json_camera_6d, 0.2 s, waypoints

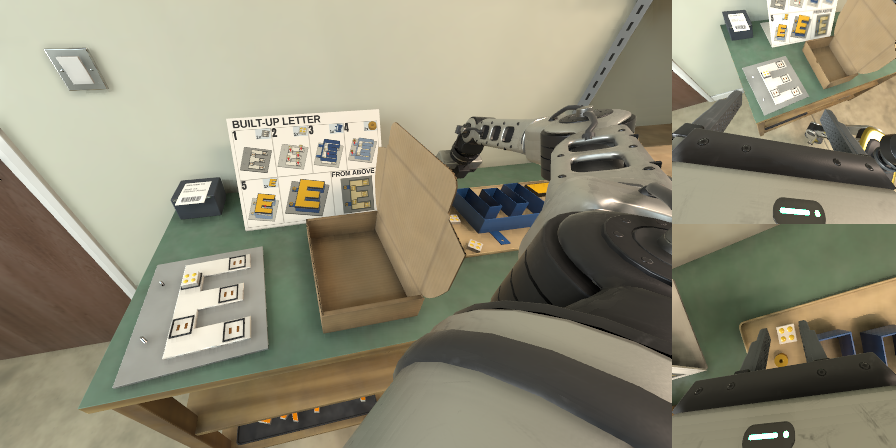R 332 -133 782, -5 42 90, 99 -7 9, 41. L -360 56 99, 27 2 96, 93 23 -27, 110. Base. Head -44 40. Camera 476, 0 -76 -65
{"right": {"position": [0.332, -0.133, 0.782], "rotation": [-0.105, -0.903, 0.417, 0.993, -0.074, 0.090], "gripper": 0.041}, "left": {"position": [-0.360, 0.056, 0.099], "rotation": [0.227, -0.973, -0.040, 0.935, 0.230, -0.271], "gripper": 0.110}, "base": [0.000, 0.000, 0.000], "head": [-0.772, 0.702]}

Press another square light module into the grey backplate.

{"right": {"position": [0.331, -0.126, 0.787], "rotation": [-0.106, -0.902, 0.419, 0.993, -0.074, 0.091], "gripper": 0.041}, "left": {"position": [-0.360, 0.056, 0.099], "rotation": [0.230, -0.972, -0.043, 0.935, 0.233, -0.268], "gripper": 0.110}, "base": [0.000, 0.000, 0.000], "head": [-0.762, 0.703]}
